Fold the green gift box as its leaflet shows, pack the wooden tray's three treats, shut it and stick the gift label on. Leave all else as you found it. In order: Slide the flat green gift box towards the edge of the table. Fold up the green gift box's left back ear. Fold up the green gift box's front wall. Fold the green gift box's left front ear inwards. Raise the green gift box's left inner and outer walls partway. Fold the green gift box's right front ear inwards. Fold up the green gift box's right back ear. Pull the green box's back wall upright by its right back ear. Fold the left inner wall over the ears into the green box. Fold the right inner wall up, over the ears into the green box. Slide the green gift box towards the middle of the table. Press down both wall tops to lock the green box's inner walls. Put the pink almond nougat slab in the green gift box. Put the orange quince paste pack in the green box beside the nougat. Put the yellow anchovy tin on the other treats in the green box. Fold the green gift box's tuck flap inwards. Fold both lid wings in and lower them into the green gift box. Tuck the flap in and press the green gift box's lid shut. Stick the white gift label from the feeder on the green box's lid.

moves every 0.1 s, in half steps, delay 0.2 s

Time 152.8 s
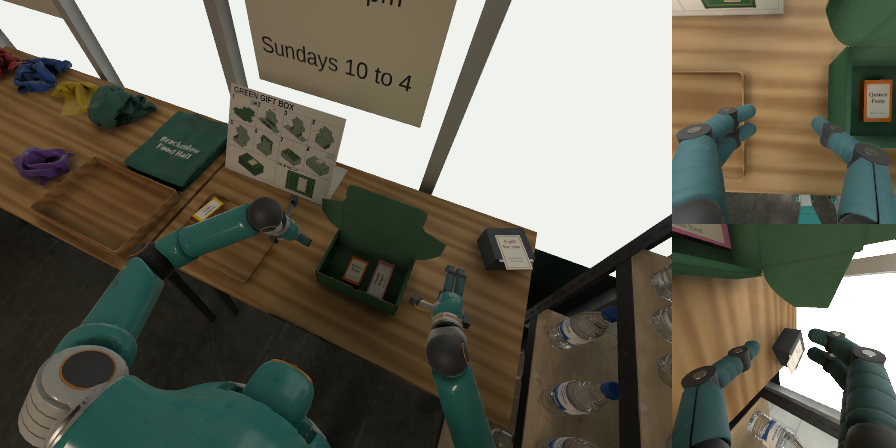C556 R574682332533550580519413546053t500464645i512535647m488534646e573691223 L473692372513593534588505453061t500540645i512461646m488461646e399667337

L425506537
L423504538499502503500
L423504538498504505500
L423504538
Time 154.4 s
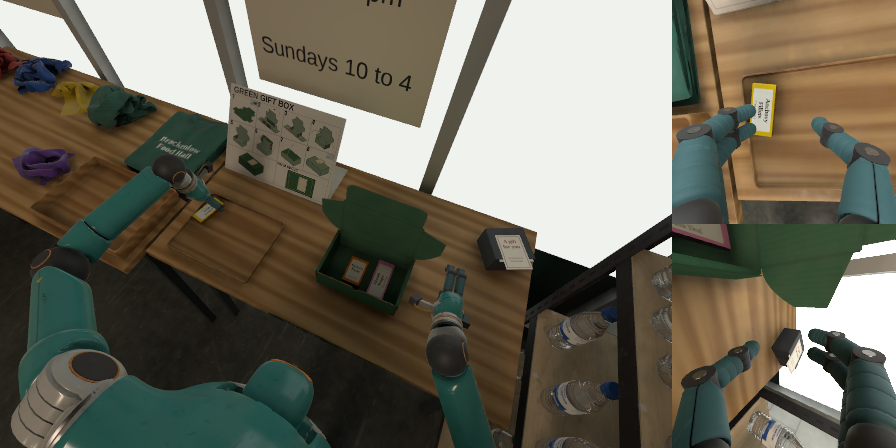C556 R574682332533550580519413546053t500464645i512535647m488534646e573691223 L407699407507595532582513444061t500540645i512461646m488461646e363653326

L477506516
hold
hold
L500504500498500501500
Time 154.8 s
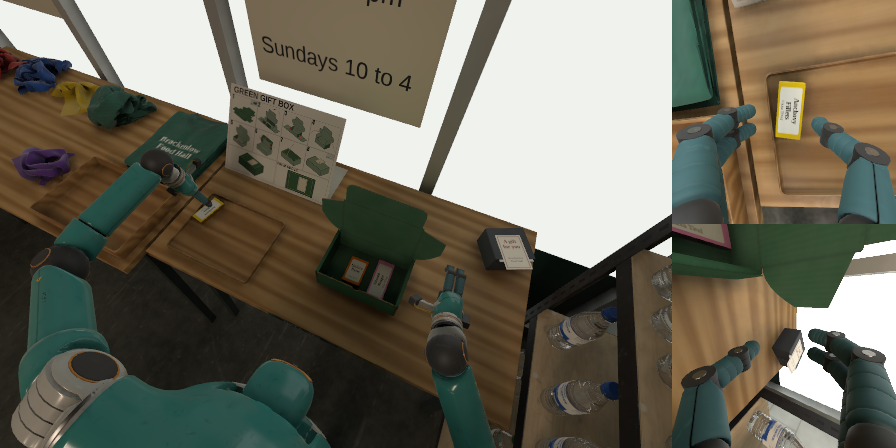C556 R574682332533550580519413546053t500464645i512535647m488534646e573691223 L398702412506595531581514443062t500540645i512461646m488461646e363653326

L499524507487500506500
L501542515478500511500
L503548516473500513500
L503544510473500513500
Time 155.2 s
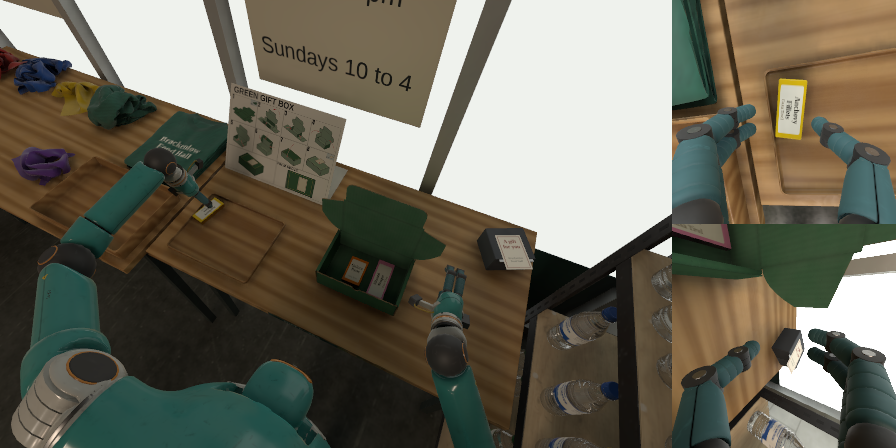C556 R574682331533550580519413546053t500464645i512535647m488534646e573691223 L398705413503597526580513442062t500540645i512461646m488461646e365653328

L502540504482500509500
L501538502
L498536501498500501500
L498530501
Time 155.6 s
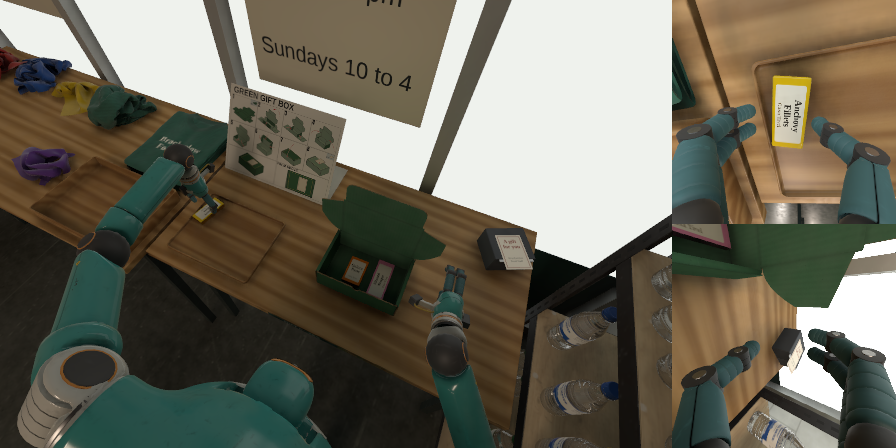C556 R574682332533550580519413546053t500464645i512535647m488534646e573691223 L398714415496599510579510440062t500540645i512461646m488461646e380654336

L500518500
hold
hold
hold
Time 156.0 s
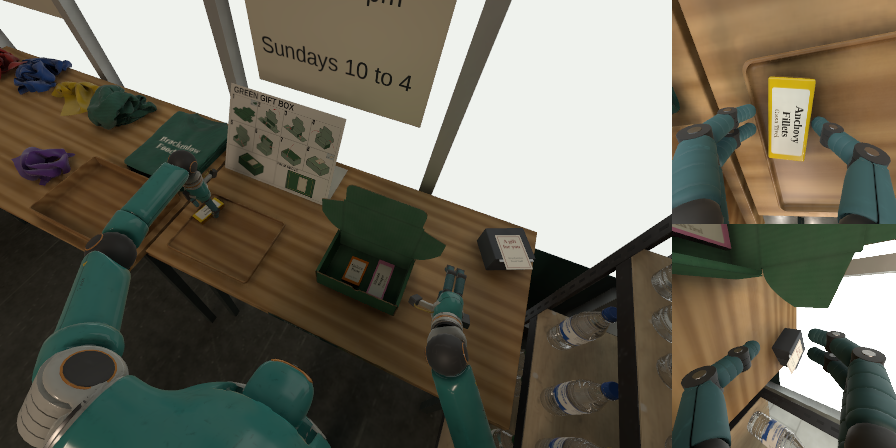C556 R574682332533550580519413546053t500464645i512535647m488534646e573691223 L398720415496599510579509440061t500540645i512461646m488461646e382656337

Lt500495500i500505500m500505500
hold
Lt500495500i500500501m500505500
Lt500495500i500499500m500505500
Lt500495500i500499500m500505500
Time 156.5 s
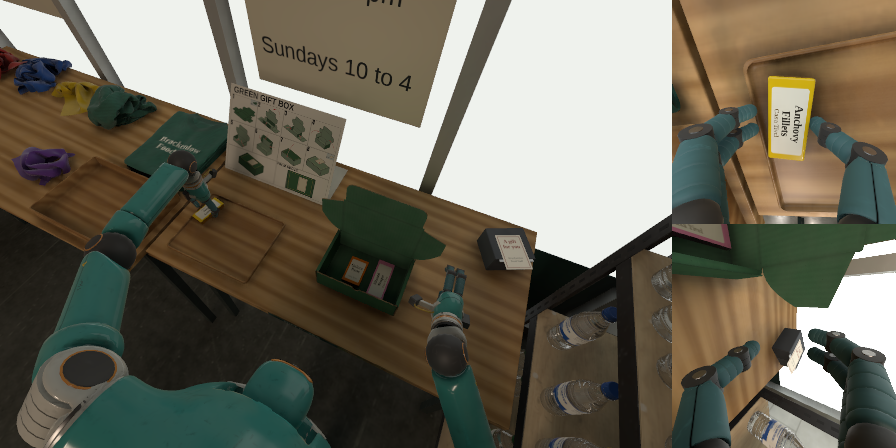C556 R574682332533550580519413546053t500464645i512535647m488534646e573691223 L398720415496599510579509440055t500536645i512463646m488464646e382656336

Lt500495500m500505500
Lt500501500m500505500
Lm500505500
Lm500505500
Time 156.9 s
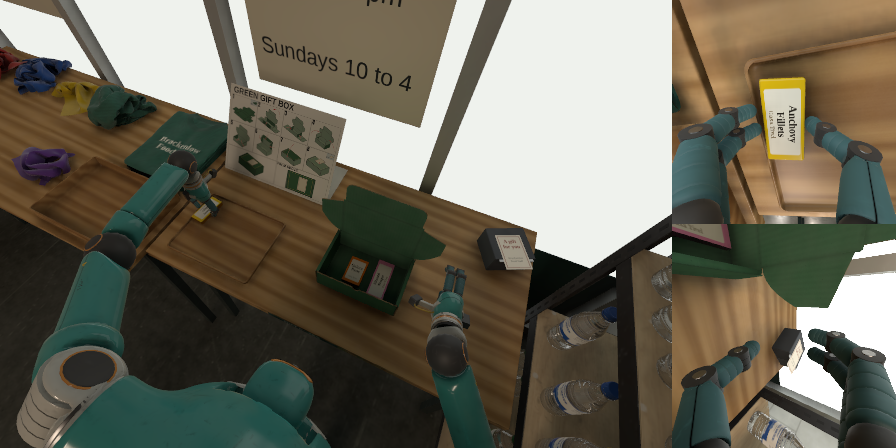C556 R574682332533550580519413546053t500464645i512535647m488534646e573691223 L398720415495599510579510440049t500531645i512462647m488468646e382656336

Lm500505500
Lm500505500
Lm500505500
Lm500505500
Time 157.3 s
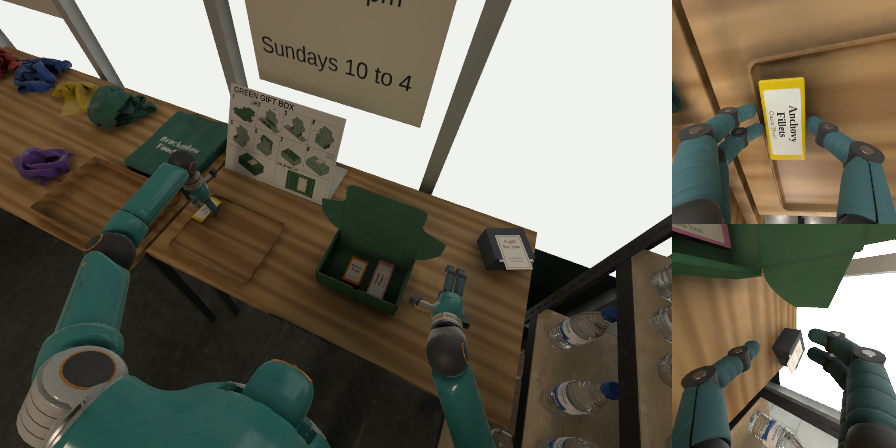C556 R574682332533550580519413546053t500464645i512535647m488534646e573691223 L398719415495599510579510440050t500534645i512462647m488471647e382656336

Lm500505500
Lm500505500
Lm500505500
Lt500496500i500502500m500502500
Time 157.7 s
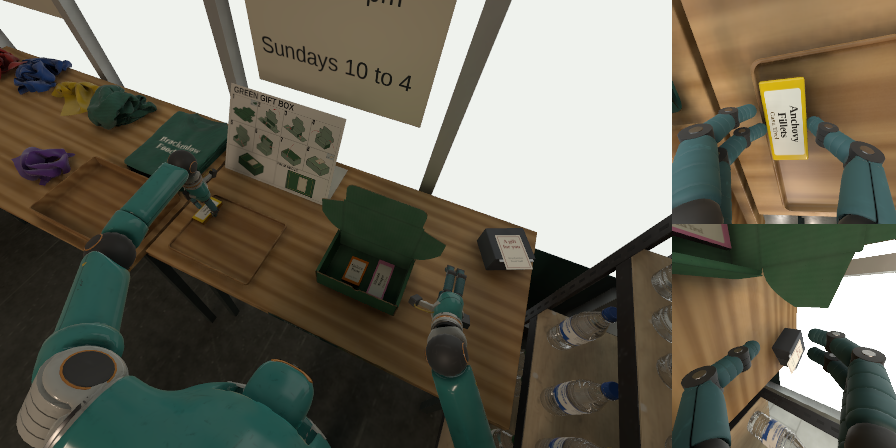C556 R574682332533550580519413546053t500464645i512535647m488534646e573691223 L398719415495599510579510440049t500534645i512462647m488473647e382656336

Lt500492499i500505500m500503499
Lt500490498i500507499m500505498
Lm500506498
L500488500t500491498i500505499m500509498
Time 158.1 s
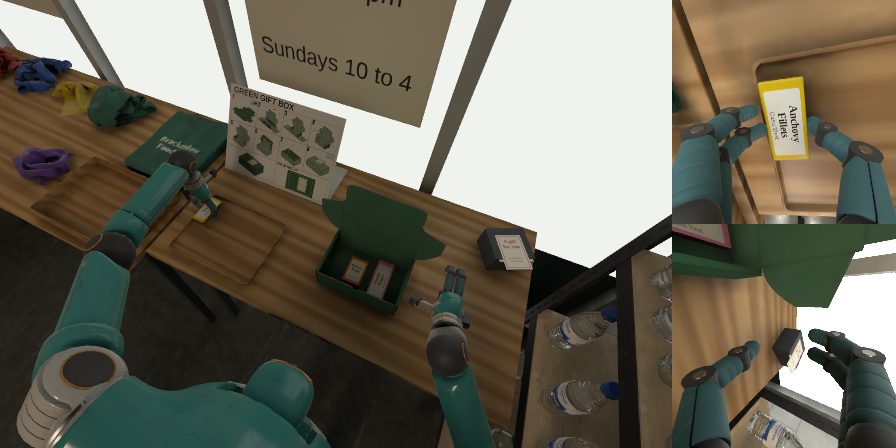C556 R574682332533550580519413546053t500464645i512535647m488534646e573691223 L398719415495599510579510440046t500533646i512465647m488474646e382656336

L500458500m500510498
L499450503
L500470500
hold
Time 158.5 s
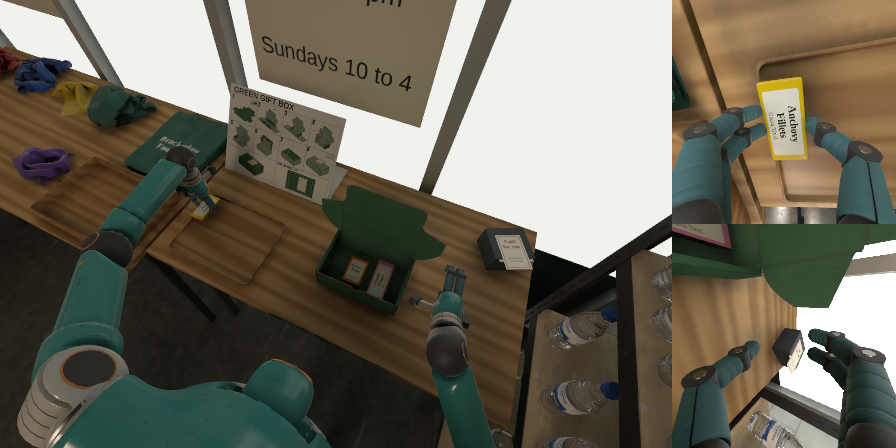C556 R574682332533550580519413546053t500464645i512535647m488534646e573691223 L398714415496599510579510440043t500531645i512468646m488474646e381655337

hold
hold
L522468485504500498500
L543440470505498496500
L550436462505496496500
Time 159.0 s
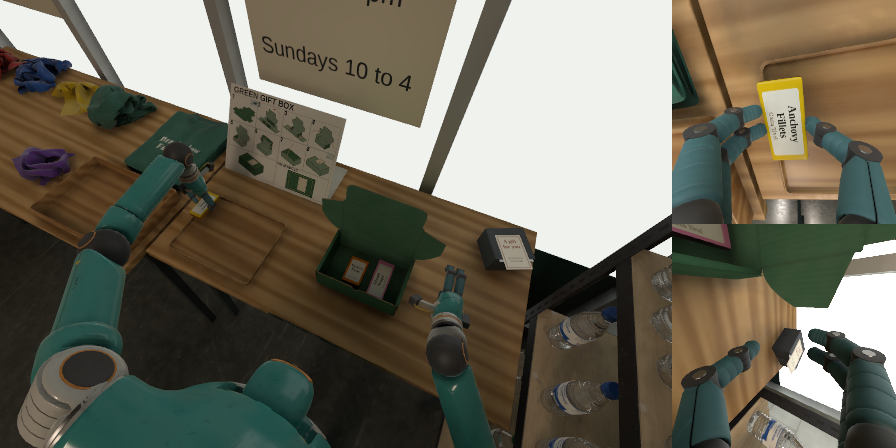C556 R574682332533550580519413546053t500464645i512535647m488534646e573691223 L398712415496599510579509440043t500531645i512468646m488474646e380653337

L554452460505496496500e475492490
L558468460504496494500e482498491
L563478460504496494500e492506493
L567482459504496494500e497510495
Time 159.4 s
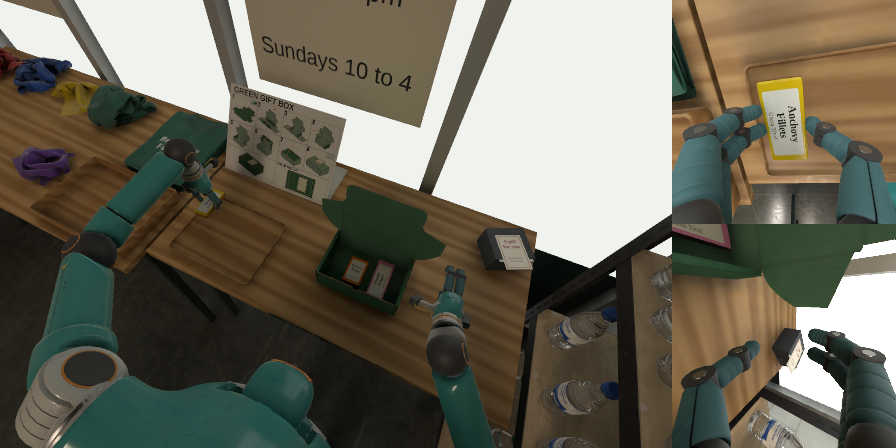C556 R574682332533550580519413546053t500464645i512535647m488534646e573691223 L408700407498599514581510442043t500531645i512468646m488474646e374652334

L568484458505498496500
L573484458506498495500
L576486459505496493500
L578488460504496494500
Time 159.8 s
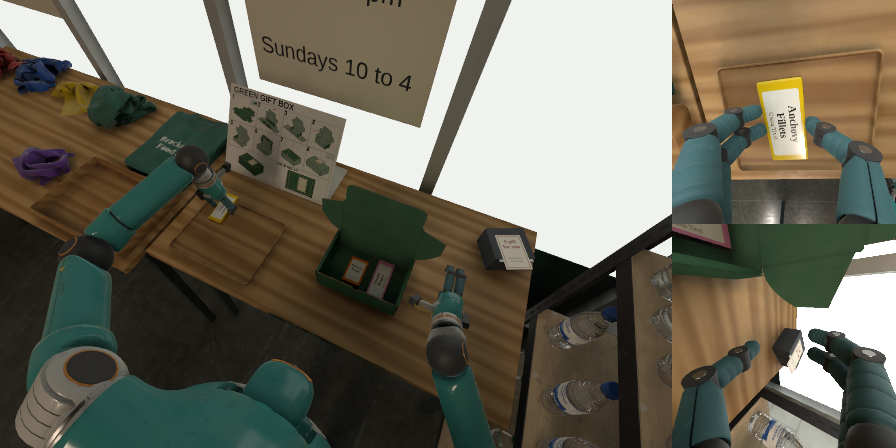C556 R574682332533550580519413546053t500464645i512535647m488534646e573691223 L422696398502598517583508444043t500531645i512468646m488474646e373654333

L580488459504498494500
L583490460504498494500
L584492459505496496500
L584492459505496496500
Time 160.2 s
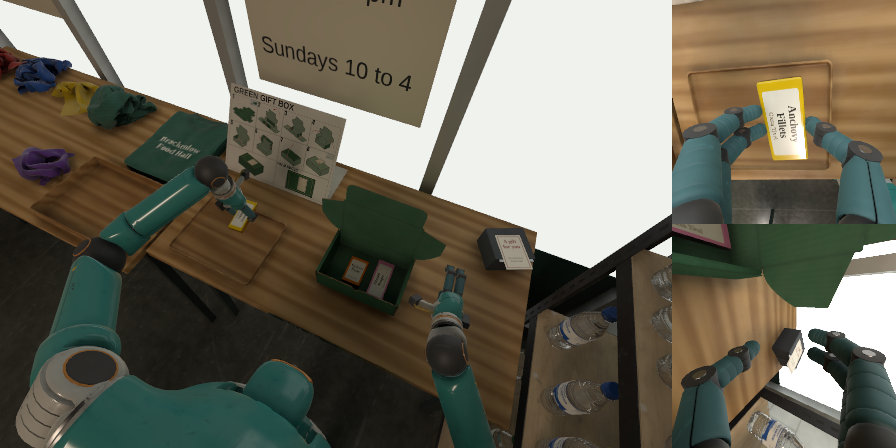C556 R574682332533550580519413546053t500464645i512535647m488534646e573691223 L439693389505598521584507447043t500531645i512468646m488474646e378657334

L584492459504498494500e543500515
L584494459505498493500e540488518
L585496461506496495500e550496516
L584500461505496496500
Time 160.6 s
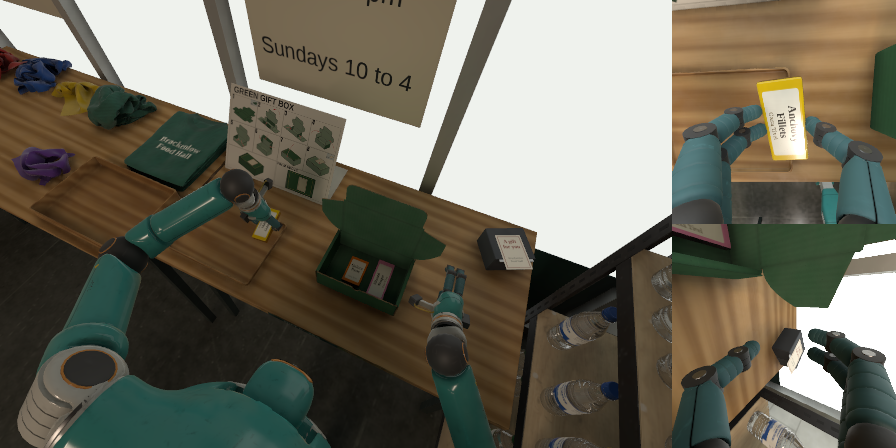C556 R574682332533550580519413546053t500464645i512535647m488534646e573691223 L457691380508597525586506449043t500531645i512468646m488474646e388660337

L584496461504498494500
L584500461504498494500
L584500461505496493500
L588500461506496495500
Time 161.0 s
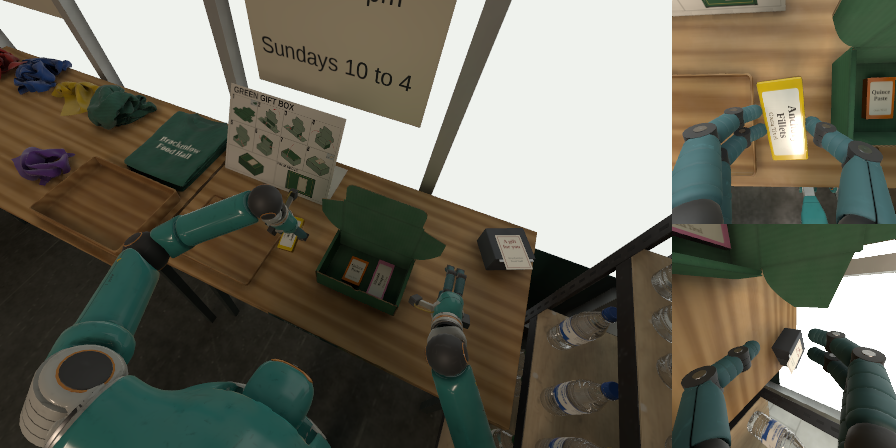C556 R574682332533550580519413546053t500464645i512535647m488534646e573691223 L476690372511595529587504451043t500531645i512468646m488474646e400661340

L593502459506498495500e581504498
L597502457505498496500e584500494
L596504460504496494500e584500490
L592504464505496493500
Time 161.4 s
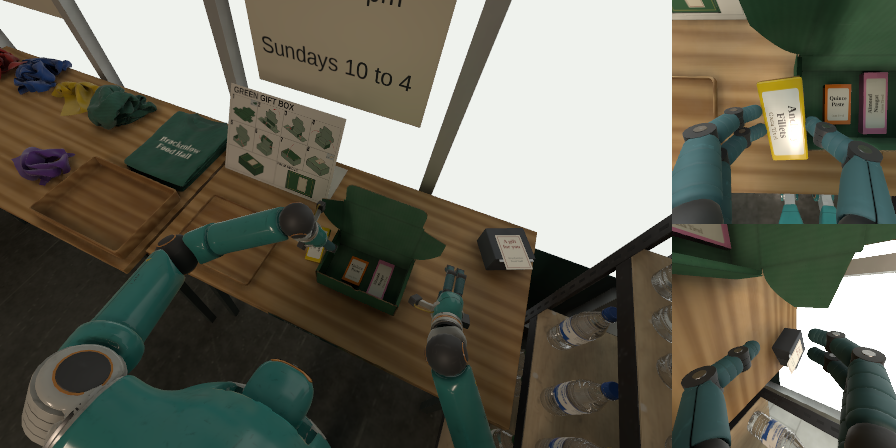C556 R574682332533550580519413546053t500464645i512535647m488534646e573691223 L495691363514593533589503454043t500531645i512468646m488474646e417663340

L584506468505496493500
L573506476506498495500
L559510484503498496500
L545522496495496504500
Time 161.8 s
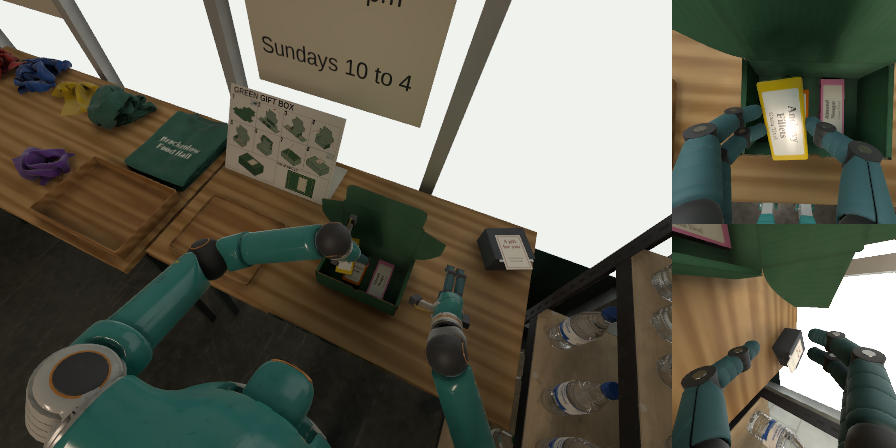C556 R574682332533550580519413546053t500464645i512535647m488534646e573691223 L515691355517591537590501456043t500531645i512468646m488474646e434663337

L535538503487496515500
L527554505481496520500
L521562506481496520500
L512556505485498514500
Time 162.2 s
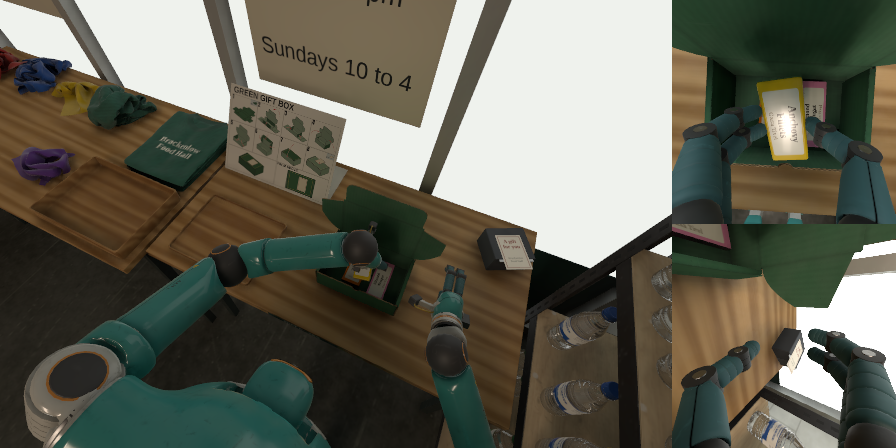C556 R574682332533550580519413546053t500464645i512535647m488534646e573691223 L525697354512593535591504459043t500531645i512468646m488474646e446662333

L504546505488500508500
L502540504491500504500
L502536504493500504500
L500532504493500504500
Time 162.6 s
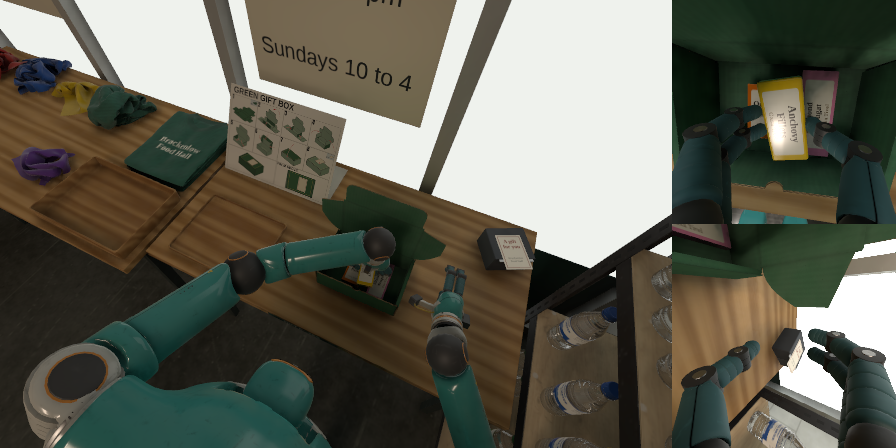C556 R574682332533550580519413546053t500464645i512535647m488534646e573691223 L528709355500597523591509460043t500531645i512468646m488474646e454661328

L500526504493500504500
L501514502495500503500
hold
hold
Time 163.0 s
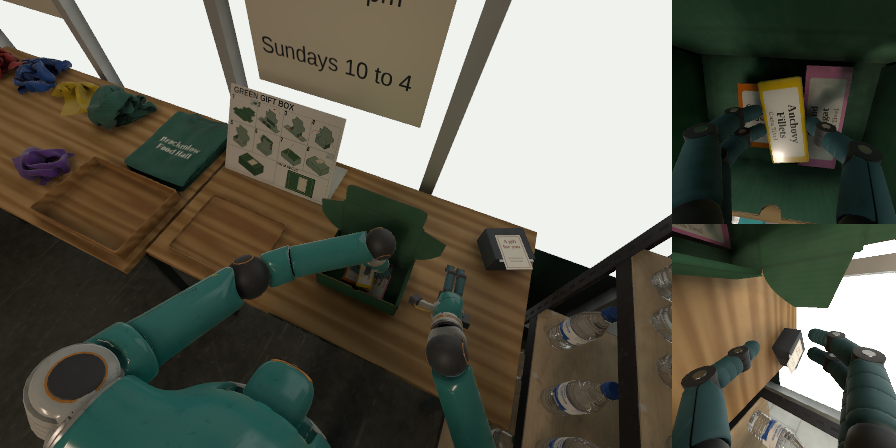C556 R574682332533550580519413546053t500464645i512535647m488534646e573691223 L528716355497598518591510459043t500531645i512469646m488474646e457662326

hold
Lt500494499i500502500m500508499
Lt500498500i500501500m500503500
L498504501t500501500i500499500m500499500
Lt500502500i500498500m500498500
Lt500503500i500497500m500497500
Lt500505500i500496500m500496500
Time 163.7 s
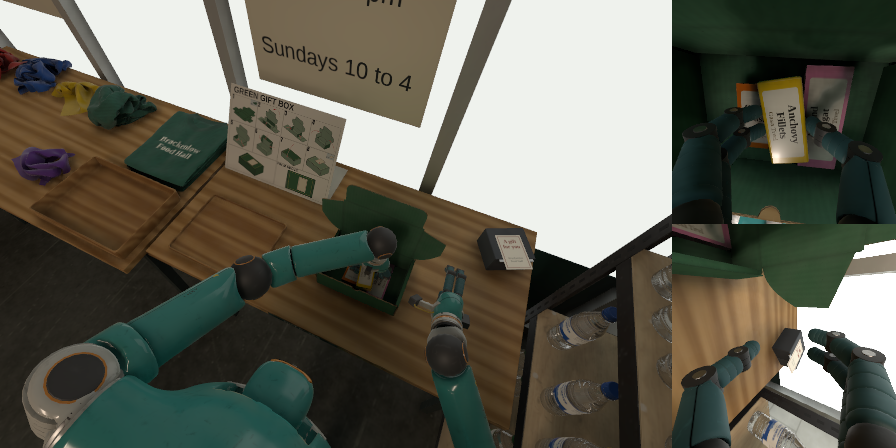C556 R574682332533550580519413546053t500464645i512535647m488534646e573691223 L528716355497599517591510459044t500532645i512468646m488473647e458661326

hold
Lt500505500i500500501
Lt500505501i500501500
hold
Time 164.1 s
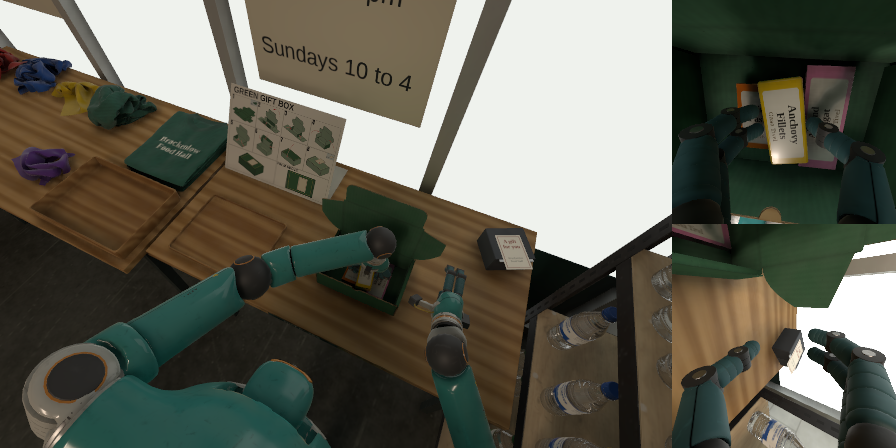C556 R574682332533550580519413546053t500464645i512535647m488534646e573691223 L528716355497599516591509459050t500534645i512464646m488469647e458661326

L499498498501500497500t500504501
L498470496504502489500
L494438492508502480500
L486420485516502479500t500499500m500496500
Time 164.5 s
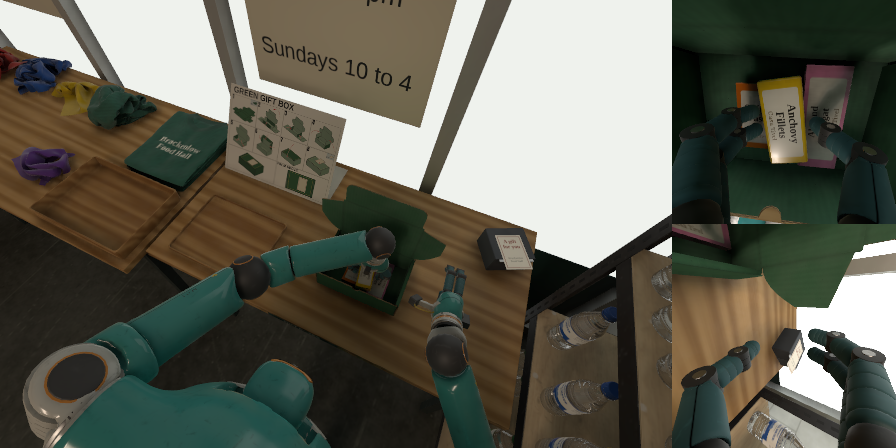C556 R574682332533550580519413546053t500464645i512535647m488534646e573691223 L528715355499599517591508459054t500538646i512465646m488468647e457662326

R496496500 L480422477522502481500t500498500i500499501
R472474507500494500500 L475438477519504480500e443512521
R448450517502488499500 L468456485511506477500
R436440524504484498500 L450472507497510470500
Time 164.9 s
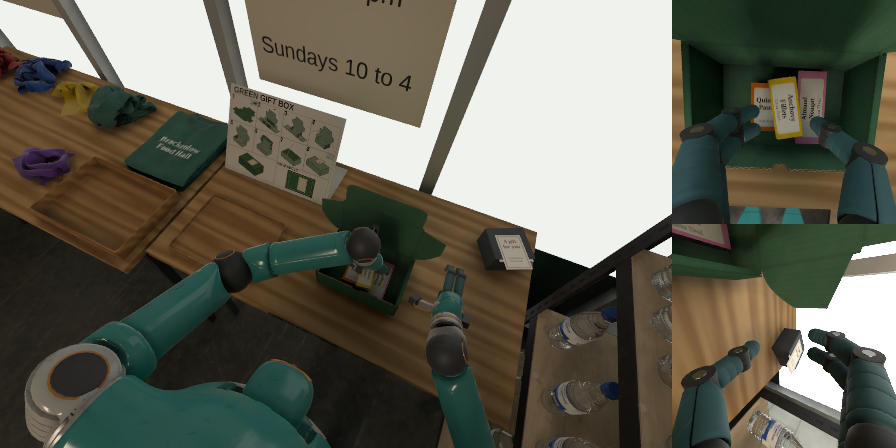C556 R573681332532550580519413546053t500464645i512534647m488534646e573691223 L525699352515594529590499457055t500538646i512465646m488465647e446665331

R436444529504484498500 L433482526486514467500
R440446536502486499500 L422486540481518465500
R442450542502488499500 L425492543481518465500
R442454546500494500500 L445504533482516469500
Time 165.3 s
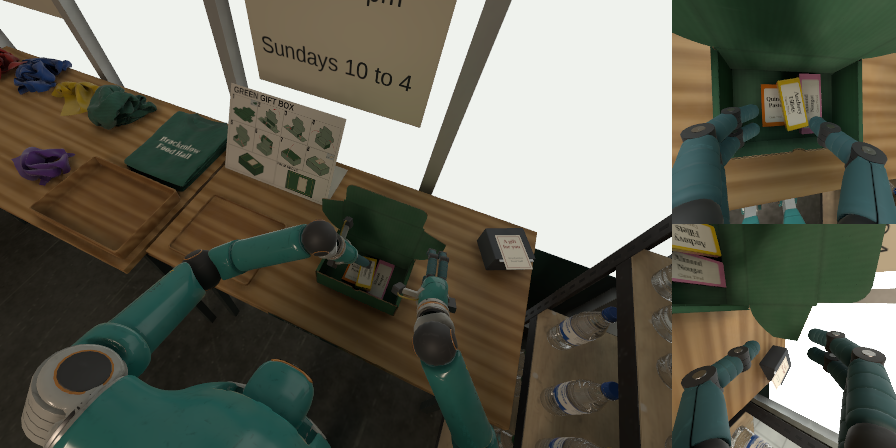C556 R560669337524548585513412546053t500464645i512534647m488534646e573688234 L514693354538589524584477451055t500537646i512464647m488465647e427671334

R444456550498500501500e477464589 L468516520488512475500
R445458556496502500500 L486514511493506486500
R445462560496502500500 L495506504
R447464564496504500500
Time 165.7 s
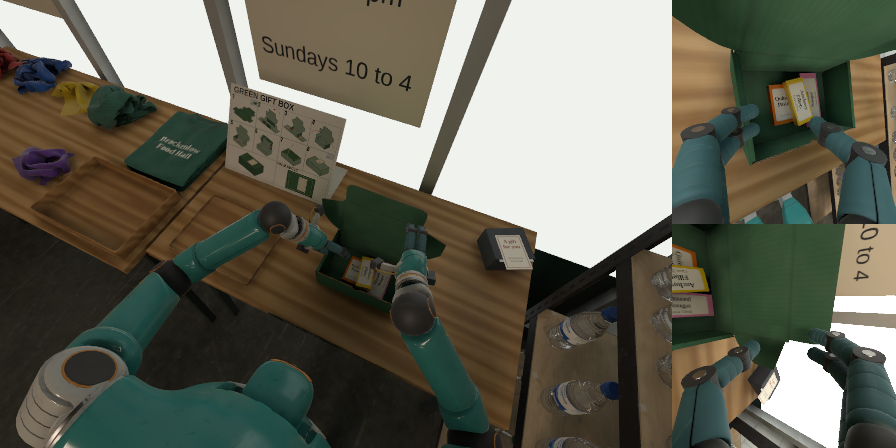C556 R547659348521548585512412547053t500464645i512534647m488534646e569682252 L504694360558581509571455446055t500537646i512464647m488465647e407678331

R450468562 L499500498500500500500
R468480540498502501500
L500500500
R500500500
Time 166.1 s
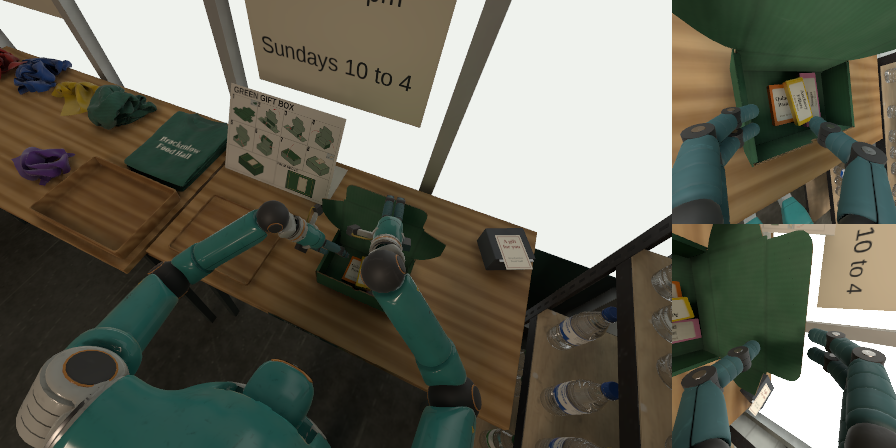C556 R536651361522551583513414549053t500464645i512534647m488534646e560672270 L504694360559580508570454446055t500537646i512464647m488465647e406678331

hold
R502500504 L500502500t500499500i500501500m500501500
R508500525 L499514503t500495499i500503499m500503499e493500499
R517502548 L497524504t500499500i500501500m500501500
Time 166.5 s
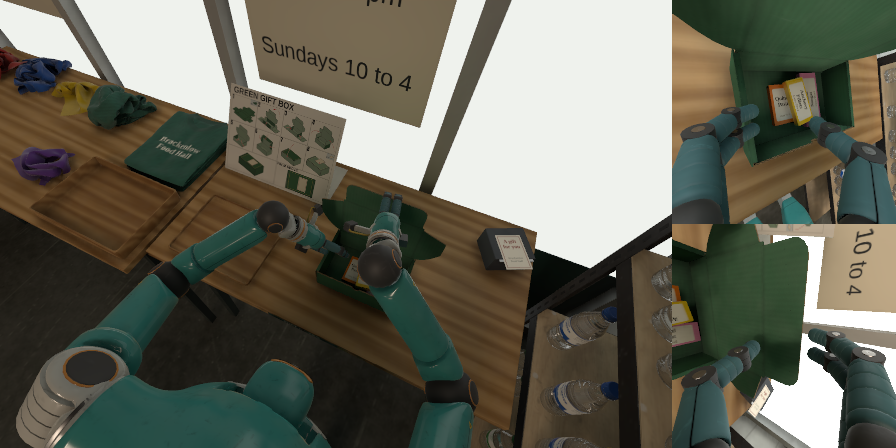C556 R536651362523551583513414549053t500464645i512534647m488534646e559671272 L504694360559580508571454446055t500537646i512464647m488465647e406678331

R518514551 L497524504
R516528541502498499500 L500518500
R511546522504498500500 L500510500
R505558506508500498500 Lm500498501
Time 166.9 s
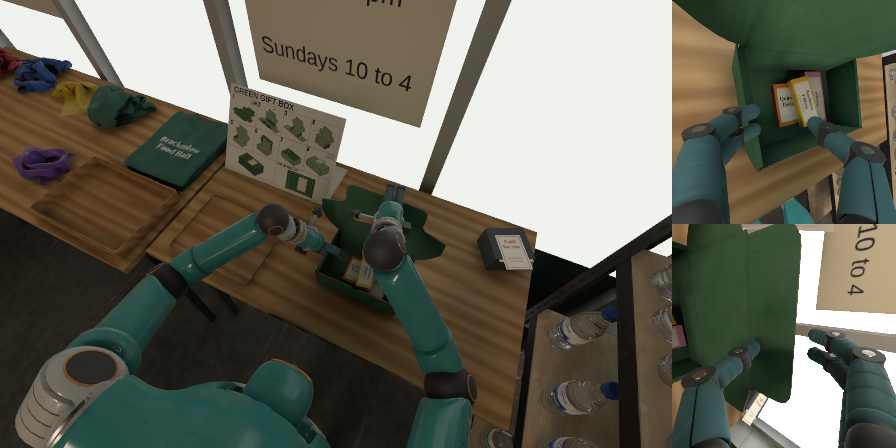C556 R539653371523551583513414550053t500464645i512534647m488534646e558669273 L504698361559580508571454446052t500535646i512466647m488467646e405679330

R501542497520502495500 Lm500497501
R499516494530500492500 Lm500496502
R500504491534500492500 Lm500495502
R499502489536500491500 Lm500494502
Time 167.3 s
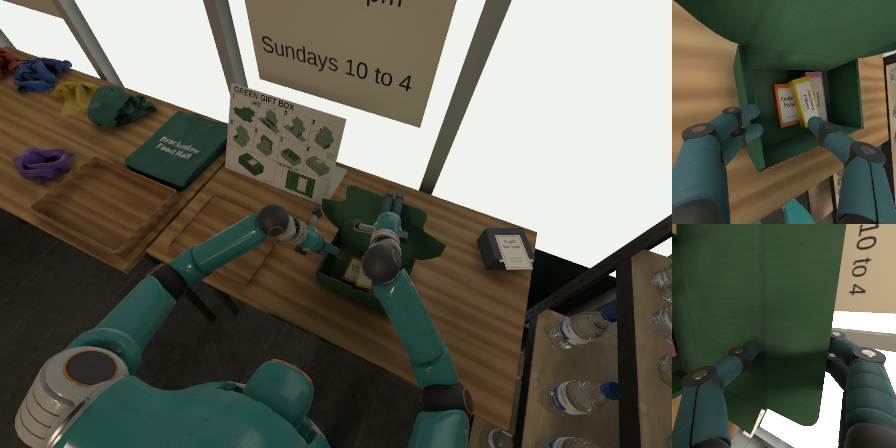C556 R540662372524542588511409540053t500464645i512535647m488534646e558676268 L503698361559580509571454446051t500536646i512465647m488469646e405679330

R497504486536500491500t500501500e499542452
R496504482538500491500i500498499e493544450 Lm500493502
R495504480538500490500t500503500i500497499m500498500e484546450
R493504481538500491500t500506500i500494499m500495500e475546450 Lm500492502
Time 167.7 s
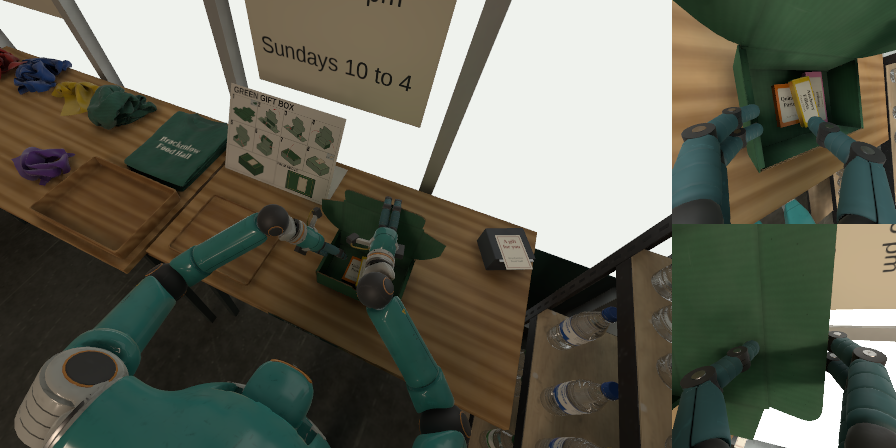C556 R539662369526517595505401517055t500463645i512536647m488535646e558686258 L503698361559580509571454446051t500536646i512465647m488468646e405679330

R496502482538500490500t500510499i500491499m500493499e467544451 Lm500491501
R497502484540500491500t500511498m500493499e459544453
R497504484540500491500t500508499i500493499 Lm500491501
R498508483538500490500t500503500i500496499m500498500 Lm500491501
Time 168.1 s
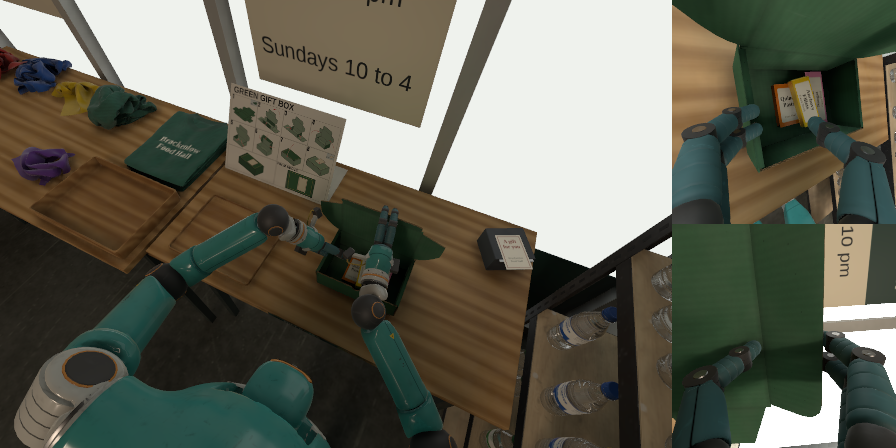C556 R537663365526491596497400491047t500467645i512533647m488531646e553695248 L504698361559580509571454446052t500536646i512465647m488468646e405679330

R499510485536502491500t500499501i500498500m500500501e455530471 Lm500490502
R497512486534502492500t500497501i500500499m500501501
R492520488520500495500t500496501i500501500m500501500 Lm500489502
R488530490500500500500m500501500
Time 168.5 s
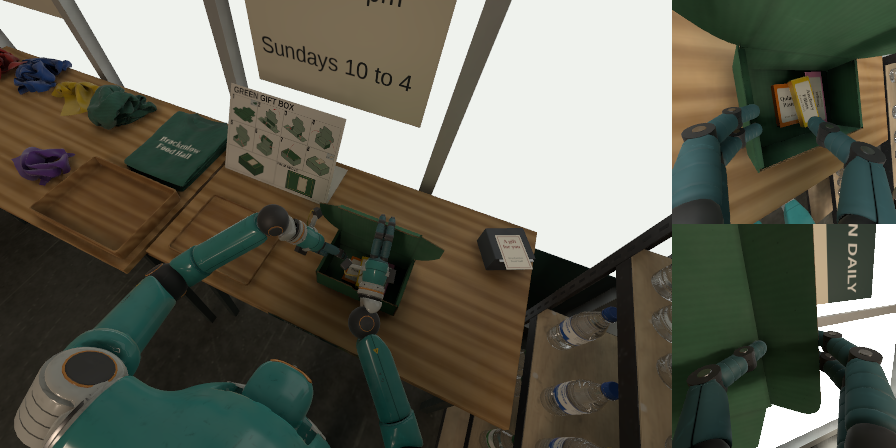C556 R536664361525465590491406466041t500472644i512531647m488530646e543703240 L504698361559580509570454446052t500536646i512465647m488468646e405679330

R489536492490500503500 Lm500489501
R489538492487500504500t500495501i500499500m500501500 L500510500m500489501
R493536490478500506500i500498500m500499500
R498532487472500507500t500497500i500497500
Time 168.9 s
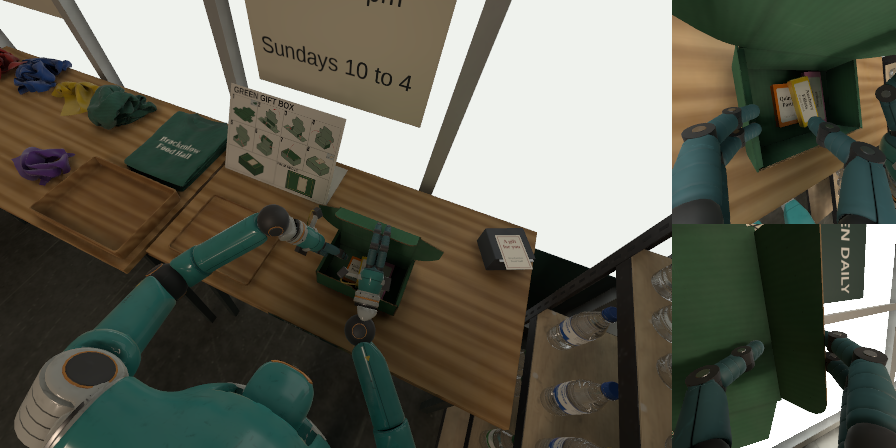C556 R534670358524464590491407466050t500468645i512536647m488535647e540705236 L504698361559580509571454446052t500536646i512465647m488467646e405679330

R501532488468500507500
R502534490464502509500i500495499m500496499 Lm500488502
R501536493462502509500i500493499m500495499
R503532496464500509500i500493499m500494499
